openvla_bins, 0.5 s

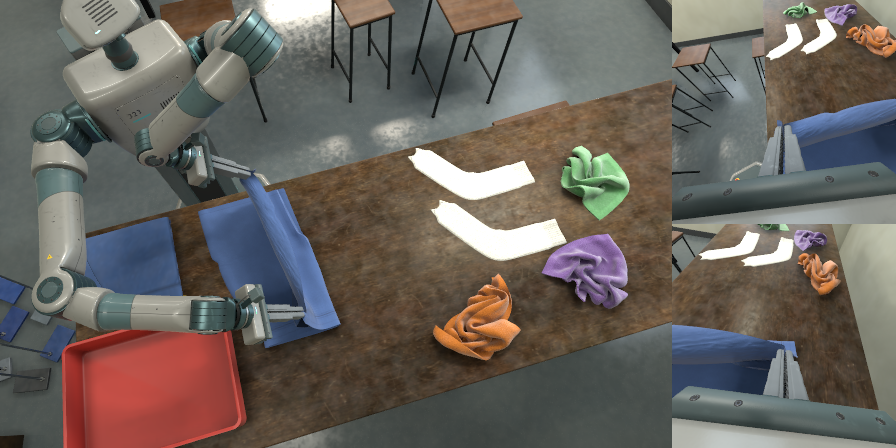R -98 226 1101, 65 14 75, 27 88 -40, 3. L -250 -139 1180, 65 13 75, 28 88 -40, 4. Base. Camera 1238, -4 -40 -91

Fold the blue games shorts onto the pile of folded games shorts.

107 142 143 128 128 128 5 97 149 156 128 128 128 0 128 128 128
